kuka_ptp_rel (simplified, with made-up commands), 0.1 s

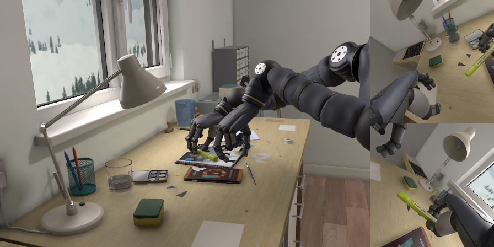R joints 32 56 -36 113 33 -52 35, 593 -263 106, 35 4 -94, 91 21 35, 12, tips 15 34 125, 24 61 125, 6 60 125, -10 43 56, -22 42 51. L joints 76 8 -72 90 44 -97 71, 560 -48 158, -9 0 -100, -100 0 9, 41, tips 15 -19 124, 24 -75 125, 6 -75 125, -10 -40 66, -21 -39 59. Torso joints 605. Camera 925 795 474, -26 -93 -24, -96 28 -4

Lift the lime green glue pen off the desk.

R: PTP_REL {A1 -1.32, A2 -2.99, A3 -0.02, A4 3.40, A5 -7.02, A6 -4.52, A7 4.32}
R: GRIP(0.0)
L: GRIP(41.1)
